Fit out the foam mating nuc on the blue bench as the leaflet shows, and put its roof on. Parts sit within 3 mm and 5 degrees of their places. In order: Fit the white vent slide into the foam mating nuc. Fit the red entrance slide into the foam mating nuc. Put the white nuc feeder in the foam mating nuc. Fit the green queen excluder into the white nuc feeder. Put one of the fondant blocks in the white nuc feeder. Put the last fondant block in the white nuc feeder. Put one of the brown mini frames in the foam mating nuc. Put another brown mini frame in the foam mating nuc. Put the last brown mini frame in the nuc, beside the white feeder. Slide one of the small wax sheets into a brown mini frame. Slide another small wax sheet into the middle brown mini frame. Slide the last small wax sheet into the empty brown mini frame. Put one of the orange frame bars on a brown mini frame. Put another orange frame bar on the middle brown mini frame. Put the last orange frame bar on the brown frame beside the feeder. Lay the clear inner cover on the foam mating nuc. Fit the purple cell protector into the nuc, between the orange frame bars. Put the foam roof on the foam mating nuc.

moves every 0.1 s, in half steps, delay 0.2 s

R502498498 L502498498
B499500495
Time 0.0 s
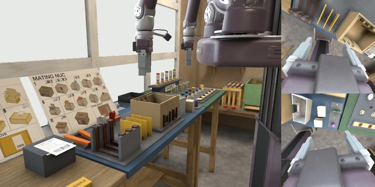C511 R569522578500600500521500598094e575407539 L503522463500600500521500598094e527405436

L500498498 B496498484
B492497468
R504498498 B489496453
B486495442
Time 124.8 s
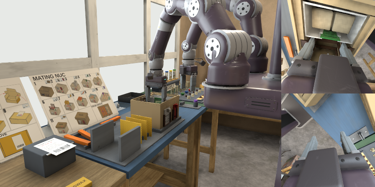C511 R562553542500600500453500588071e588436516 L517564510499600500585501448078e536455469

hold
hold
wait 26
L500500498500500500490
L500500498500500500490
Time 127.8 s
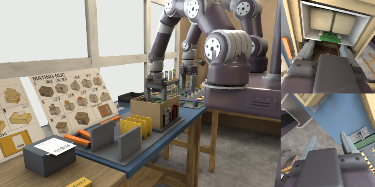C511 R562553542500600500453500588071e588436516 L517566510499600500585500448078e536456469

L500498498500500500495
hold
L502488498
L502468498
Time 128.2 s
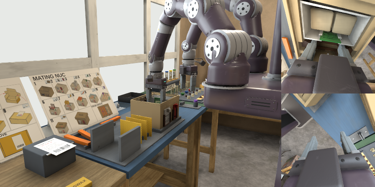C511 R562553542500600500453500588071e588436516 L517566510499600499585500448066e536456469

L500454496500496500500
L498454494500486500500
L497462490500476500474
L493474482500468500500
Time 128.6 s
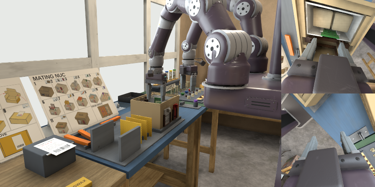C511 R562553542500600500453500588071e588436516 L517559510499600500587501450066e537452467

L488486471500466500500
L484492467500466500500
L484496463500464498500
L485496461500464500500
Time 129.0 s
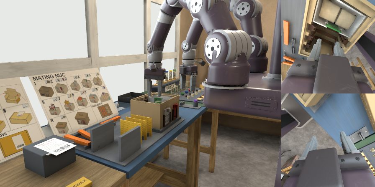C511 R562553542500600500453500588071e588436516 L515554505499600500596501472040e537447463

L482496463500464500500
L483496461498464500500
L484496463498466500500
L484496463500466500500
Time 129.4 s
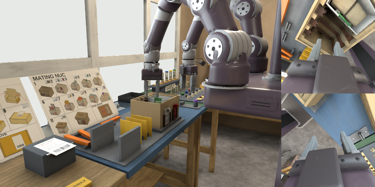C511 R562553541500600500453500588071e588436516 L511554498500600500600500499040e534445458

L482496463500464500500
L484496463500464500500
L484496463500466500500
L484496463500466500500
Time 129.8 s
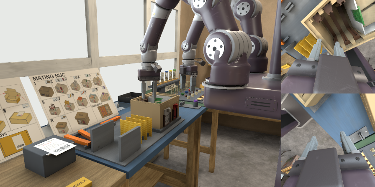C511 R562553541500600500453500588071e588436516 L507553489500600500596500529040e532442453

L485498461498464500500
L482496463498464500500
L482496463500466500500
L482496463500466500500
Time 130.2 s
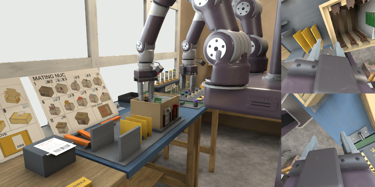C511 R562553541500600500453500588071e588436516 L504553482500600500586500550040e530441450

L484498463500464500500
L486500465500464500500
L488506473500466500500
L493518482498468500500
